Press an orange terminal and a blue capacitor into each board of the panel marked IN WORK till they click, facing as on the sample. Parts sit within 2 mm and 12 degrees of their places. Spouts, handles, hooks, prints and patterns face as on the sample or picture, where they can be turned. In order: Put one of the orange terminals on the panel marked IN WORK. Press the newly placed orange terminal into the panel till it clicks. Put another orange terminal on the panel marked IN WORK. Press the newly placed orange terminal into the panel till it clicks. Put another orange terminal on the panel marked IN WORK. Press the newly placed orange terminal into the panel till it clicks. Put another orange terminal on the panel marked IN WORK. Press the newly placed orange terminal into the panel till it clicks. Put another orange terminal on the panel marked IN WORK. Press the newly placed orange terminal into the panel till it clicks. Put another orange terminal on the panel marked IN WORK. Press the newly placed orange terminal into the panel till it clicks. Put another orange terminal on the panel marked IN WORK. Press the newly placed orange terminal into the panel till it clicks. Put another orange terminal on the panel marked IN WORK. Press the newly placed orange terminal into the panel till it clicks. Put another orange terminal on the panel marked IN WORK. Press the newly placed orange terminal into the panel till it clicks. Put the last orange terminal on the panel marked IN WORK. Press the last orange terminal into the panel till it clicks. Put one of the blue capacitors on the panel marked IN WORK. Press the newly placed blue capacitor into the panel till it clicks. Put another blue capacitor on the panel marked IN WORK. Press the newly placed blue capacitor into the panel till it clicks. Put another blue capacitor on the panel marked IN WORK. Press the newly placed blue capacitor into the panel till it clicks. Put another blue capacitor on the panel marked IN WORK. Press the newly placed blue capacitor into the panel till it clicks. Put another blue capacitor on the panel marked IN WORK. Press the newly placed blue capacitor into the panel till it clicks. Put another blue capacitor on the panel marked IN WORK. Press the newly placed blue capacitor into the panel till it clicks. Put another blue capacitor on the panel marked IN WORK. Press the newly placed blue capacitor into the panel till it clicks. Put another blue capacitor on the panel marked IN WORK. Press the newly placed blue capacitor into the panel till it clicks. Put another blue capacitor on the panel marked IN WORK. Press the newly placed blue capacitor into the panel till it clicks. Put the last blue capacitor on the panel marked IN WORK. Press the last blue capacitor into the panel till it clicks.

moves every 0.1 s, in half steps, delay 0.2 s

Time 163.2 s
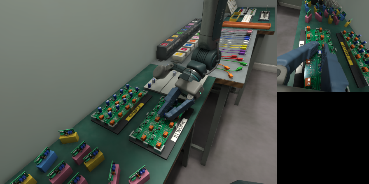C536 R509595348431551449439497579015e562468372

R512478499
R519486499
R522494496
R518504497
R509514498
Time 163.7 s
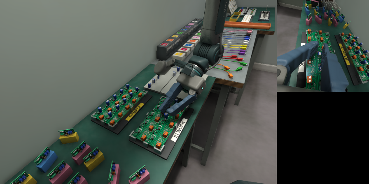C536 R512591347431551449439497579015e564464372

R502520496
R499526496
R499532496
hold
R499522496
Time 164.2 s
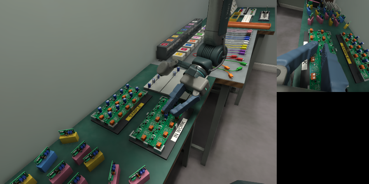C536 R513592347430550449439496579015e564467374

R500508497
R500502497
hold
R503500498
hold
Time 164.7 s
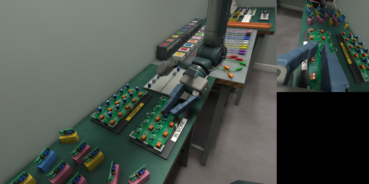C536 R513592347430551449439497579015e564465373

hold
R502490499
R502482499502498499503
R503484500504496499500
R506494505509494498500
